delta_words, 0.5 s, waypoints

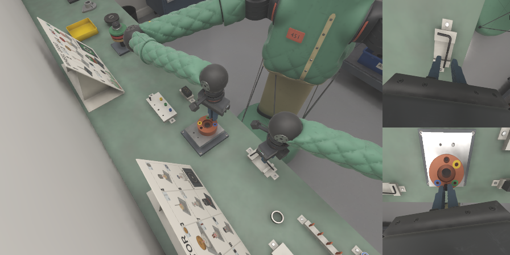R 34 713 484, 0 100 0, -76 0 65, 8. L 225 752 323, 0 100 0, 85 0 53, 25. Base. Camera 809, -6 85 52, 100 7 0

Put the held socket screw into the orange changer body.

R down 11 close 8 L tipaway 0
